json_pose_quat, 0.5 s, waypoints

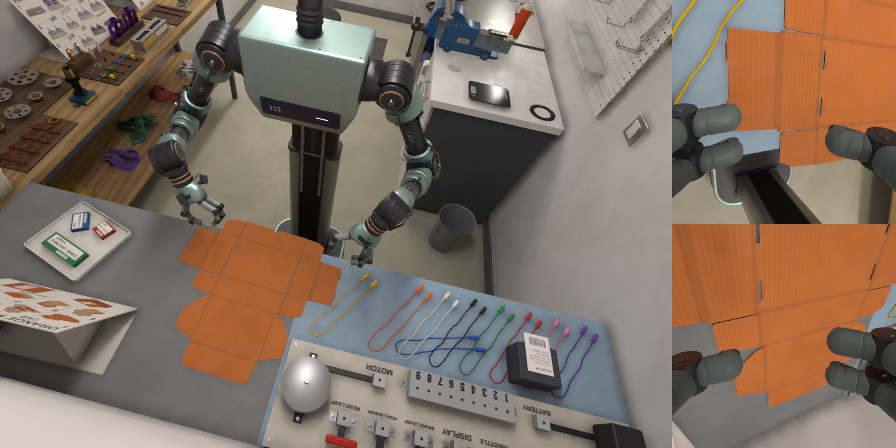R 390 -215 1024, 25 42 -87, -5 91 42, 48, tips 0 -33 129, 12 32 131, -12 32 131. L 390 208 1025, 25 -41 -88, -5 -91 41, 48, tips 0 33 130, 12 -32 130, -12 -32 130. Base. Camera 886 201 1914, -56 -4 -83, -21 97 10
{"right": {"position": [0.390, -0.215, 1.024], "rotation": [0.129, 0.002, 0.968, 0.217], "gripper": 0.048, "thumb": [0.000, -0.033, 0.129], "index": [0.012, 0.032, 0.131], "middle": [-0.012, 0.032, 0.131]}, "left": {"position": [0.390, 0.208, 1.025], "rotation": [0.214, 0.969, 0.001, 0.128], "gripper": 0.048, "thumb": [0.000, 0.033, 0.130], "index": [0.012, -0.032, 0.130], "middle": [-0.012, -0.032, 0.130]}, "base": [0.000, 0.000, 0.000]}

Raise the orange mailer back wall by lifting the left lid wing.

{"right": {"position": [0.390, -0.213, 1.025], "rotation": [0.129, 0.002, 0.968, 0.215]}, "left": {"position": [0.390, 0.210, 1.025], "rotation": [0.216, 0.968, 0.001, 0.128], "gripper": 0.047, "index": [0.012, -0.032, 0.131], "middle": [-0.012, -0.032, 0.131]}, "base": [0.009, -0.041, -0.036]}
